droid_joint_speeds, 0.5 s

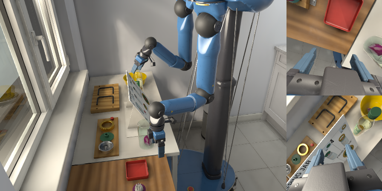R joints -22 -9 143 -29 -112 46, 393 -197 317, 43 -31 -85, -64 -77 -5, 60. L joints 30 -8 114 0 -105 -21, 339 366 138, 0 0 -100, 16 -99 0, 94. Torso joints 795. Base. Camera 444 1197 925, -5 -86 -50, -99 10 -6

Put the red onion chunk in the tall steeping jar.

[0.93, 0.04, -0.03, 0.26, 0.02, -0.03, 0.36, 0.00, 0.00, 0.00, 0.00, 0.00, 0.00, 0.00, 0.000, 0.000, 0.000, 0.000]
